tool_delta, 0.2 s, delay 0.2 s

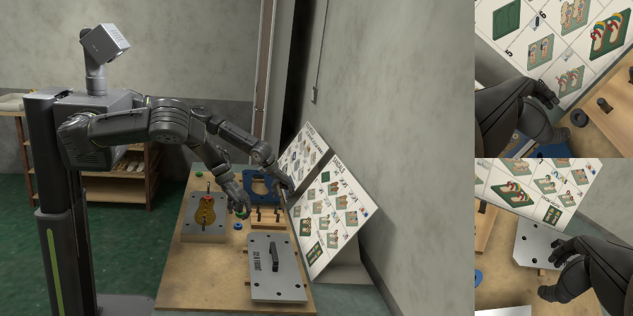R 36 585 1010, -2 100 0, 87 2 -50, 38, tips 12 14 104, 20 65 106, 5 65 105, -8 34 55, -18 33 50. L 214 638 1254, -1 100 0, -100 -1 10, 38, tips 13 -14 104, 20 -65 105, 5 -65 105, -9 -34 55, -18 -33 50. Base. Camera 714, 2 36 93, 100 -6 0

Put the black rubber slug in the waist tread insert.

R500499500500500500501t500500500i500500500m500500500r500500500l500500500 L499496514501499497499t500500500m500501500r500500499l500501500 B500500500
